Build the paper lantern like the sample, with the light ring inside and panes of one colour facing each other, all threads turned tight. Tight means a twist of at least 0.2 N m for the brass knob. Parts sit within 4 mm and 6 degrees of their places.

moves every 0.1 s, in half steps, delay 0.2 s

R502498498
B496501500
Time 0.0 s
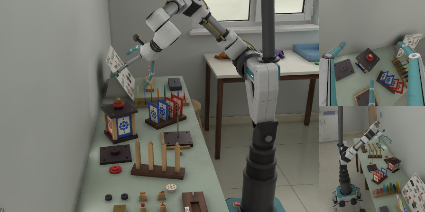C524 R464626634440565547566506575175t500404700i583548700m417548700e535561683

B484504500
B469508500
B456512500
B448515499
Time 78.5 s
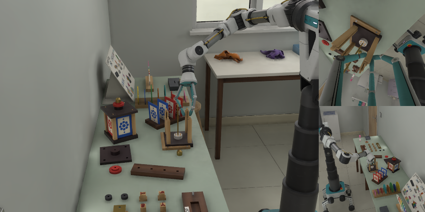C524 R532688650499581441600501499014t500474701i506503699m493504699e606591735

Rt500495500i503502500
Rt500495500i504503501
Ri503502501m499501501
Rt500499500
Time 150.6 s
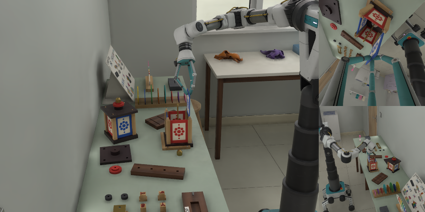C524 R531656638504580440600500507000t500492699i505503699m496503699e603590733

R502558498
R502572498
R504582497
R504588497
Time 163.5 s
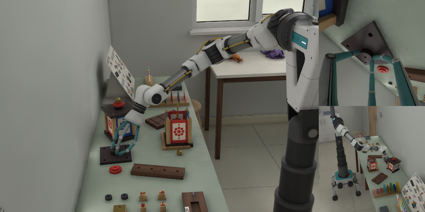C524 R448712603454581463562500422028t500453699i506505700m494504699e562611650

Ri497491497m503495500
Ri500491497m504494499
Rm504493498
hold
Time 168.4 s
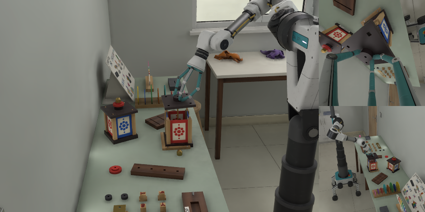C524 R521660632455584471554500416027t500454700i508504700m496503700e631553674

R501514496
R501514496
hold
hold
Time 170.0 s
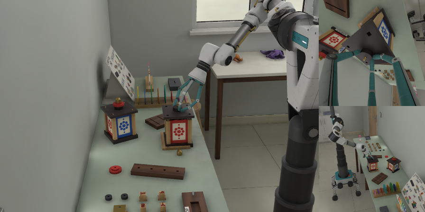C524 R520673632450582471550500413027t500454700i508504700m496503700e627560676

hold
hold
hold
hold
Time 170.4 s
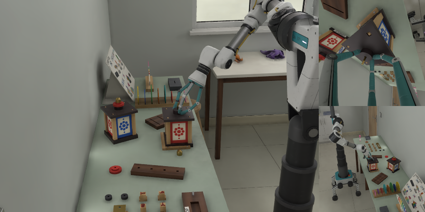C524 R520677632450582471550500413027t500454700i507504700m496503700e626562676

hold
Rt500488500i505503500m496502499
R501500496i504502499
Rt500488500
Rt500490500i506503501m495503501
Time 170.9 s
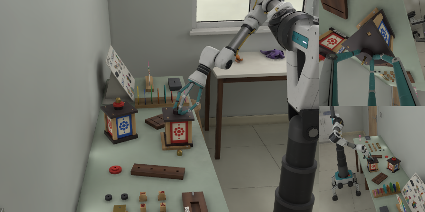C524 R520677632450582471550500413028t500452700i508504700m495503699e626562676

Rt500495500i507504502m497502501
Rt500499500i508504503m499501501
Ri507503503
Ri506502502
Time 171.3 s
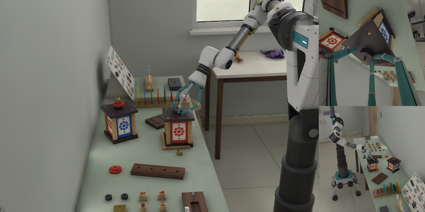C524 R520676632450581471550500413045t500437700i510506699m489506700e626562676

Ri505501502
Ri504500502
Ri503499502
hold
Ri505500502
Ri506502503
R504500497t500522500i528517500m475514500
R511488502t500517499i538523498m470517499e512490498
R522472506t500505499i547528497m471516499e523474493
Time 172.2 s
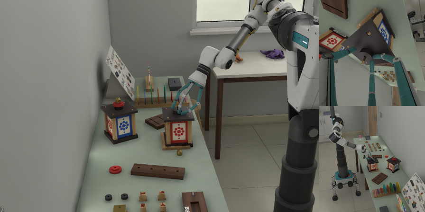C524 R520676632450581471550500413043t500438700i509504700m490506700e626562676

R533448510500502498500t500488499i551528497m481511499e540454488
R534432508501504496500t500486500i549525496m487508500
R505428485502516491500t500492500i539518495
R467436456506526489500i505500501
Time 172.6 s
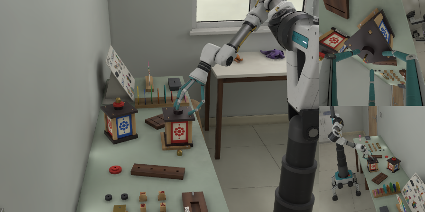C524 R522672633450581471550500413089t500448699i542528696m456525699e630559675

R432458434507536484500i481489506
R412480424509542482500i477487506m499500500
R398498418508544480500i484492503
R394512415508546480500i493496501
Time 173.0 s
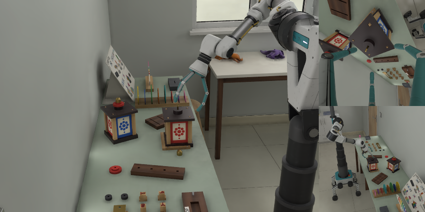C524 R522664630452584476542499409122t500440699i573541694m449530700e630558675

R389522412506546480500
R388530410504546479500
R388534410504546479500e310584446
R390540409502544479500e319574430
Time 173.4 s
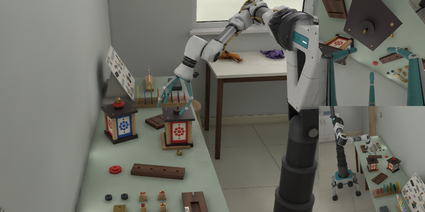C524 R506664620457590490520499402107t500440699i553530699m448530700e605574676

R393544411502544479500e331564417
R393550413500542480500
R396554415498542480500
R396558417496542480500
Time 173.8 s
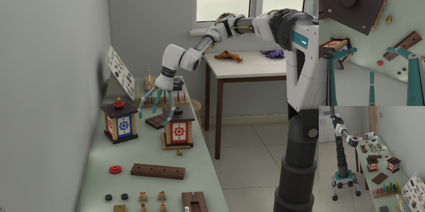C524 R487672605469595502493499400107t500440699i552530699m448530700e575587666

R398562418494542481500
R399566420495542483500
R401570422493542483500
R404574425493542483500
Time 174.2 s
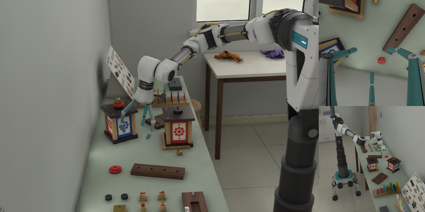C524 R473680595479598505473500404107t500440699i552530699m448530700e553595649

R414574433493540483500
R426572443491538485500
R445562458492534489500
R462552471492528491500
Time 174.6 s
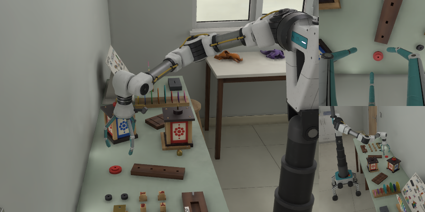C524 R456693581492600505450500413107t500440700i552530699m448530700e538603627

R478536482495522495500
R488524490495516497500
hold
R500504498
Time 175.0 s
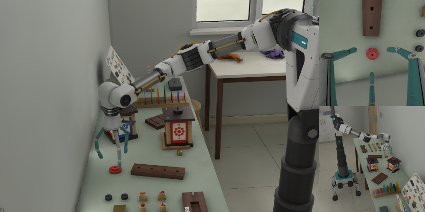C524 R449702576499600501436500423107t500440700i552530699m448530700e532607611

hold
hold
hold
hold
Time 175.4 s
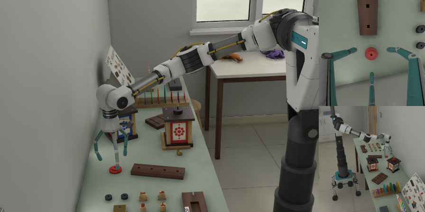C524 R448704575500600500433500426107t500440699i552530699m448530700e531608609

hold
hold
hold
R504496501
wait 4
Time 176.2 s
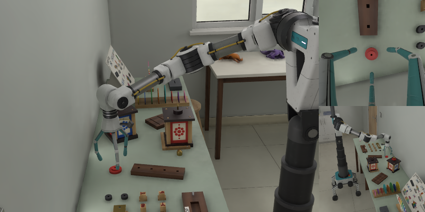C524 R448704575500600500433500426107t500440699i552530699m448530700e531608609

R504510499t500506500i495497500m505497500
R504522499502500500500t500511500i490494500m510494500
R504534499t500512500i489494500m510494500
R504540499t500512500i489494500m510494500
R504540501t500501500i498499500m502499500
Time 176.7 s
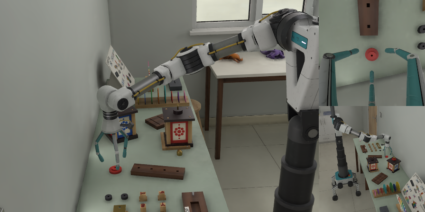C524 R448706575500600500433500426090t500449700i545526699m455526700e531608609

R504536499t500510498i487493498m514492498
R504530497t500503500i498499500m502499500e497508476
R504524499t500504500i497498500m503499500
Rt500500501i502501501m498501501
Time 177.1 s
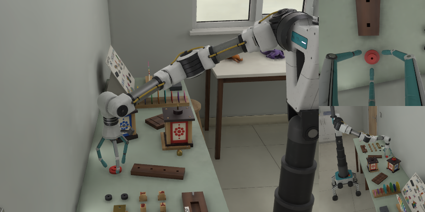C524 R448713576500600500433500426065t500460698i533519698m467519699e532611605

hold
R504500497
hold
hold
Rt500503500i498499500m503499500
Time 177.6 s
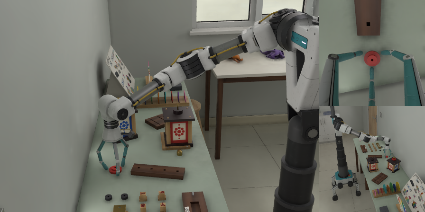C524 R448715576500600500433500426066t500461699i535520699m466520699e531612604

Rt500508500i493496500m507496500
Rt500501500i498499500m502499500
Rt500505499i492496499m508496499
Rt500510498i487493497m513493497
Rt500513498i486492497m515491497
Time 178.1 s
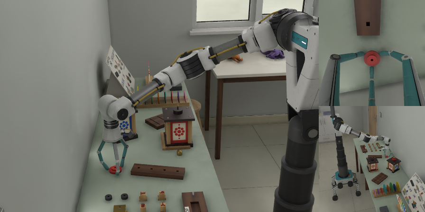C524 R448715576500600500433500426058t500465699i531518699m469518699e531612603

Rt500511498i488493497m513492497
Ri488492497
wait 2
R504480499
R506462501500504500500
R517436513500512500500
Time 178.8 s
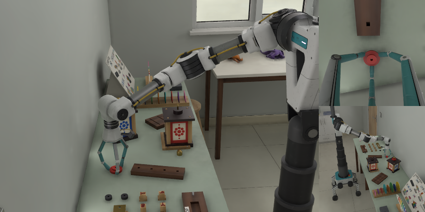C524 R448716576500600500433500426046t500470699i525515698m475515698e531612603

R534416528500522500500
R554402546500528500500
R571398559500530500500
R583400569500530500500e555456634
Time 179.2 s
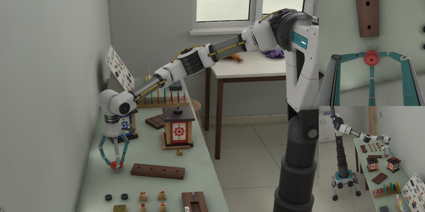C524 R449710577500600501431501428046t500470699i525515698m475515699e533609611

R590404576500530498500
R595408579500528498500
R597412581500528498500
R600416582500526498500
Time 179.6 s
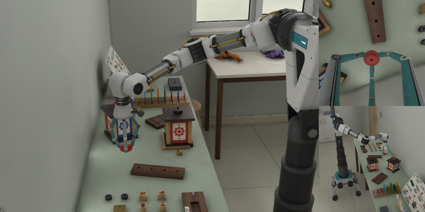C524 R461693587499600501419500441046t500470699i525515698m475515699e541603632

R602420582500526498500
R602424584500526498500i489492497
R603426586500528498500
R603428586500528498500
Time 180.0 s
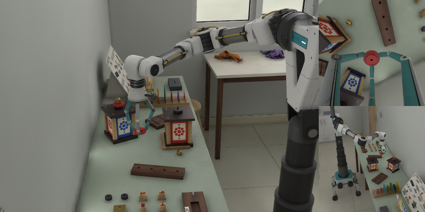C524 R476680600500600500411500454046t500470699i525515698m475515699e554596650

R603432588500528498500
R605436589500528498500
R607442589500528498500
R605450587502530498500
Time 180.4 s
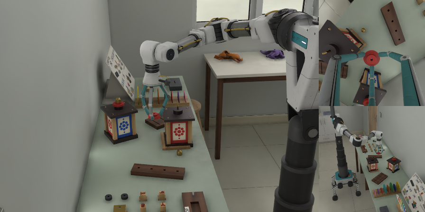C524 R492670614500600500405500468046t500470699i525515698m475515699e570589663

R600462582502528498500
R585480571502526500500
R570498557500522500500
R548512537500518500500
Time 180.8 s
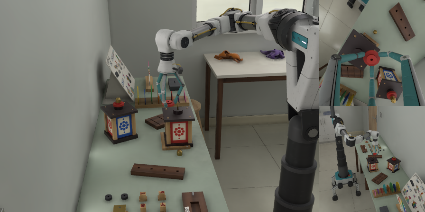C524 R508662628500600500402500483046t500470699i525515698m475515699e588580672

R531520522500512498500
hold
hold
R504502499
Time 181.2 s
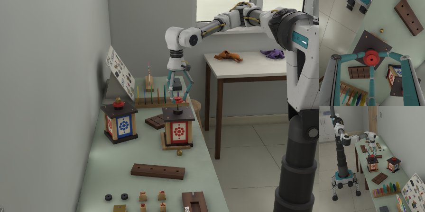C524 R516662636500600500400500493046t500470699i525515698m475515699e598575675

hold
hold
hold
hold
hold
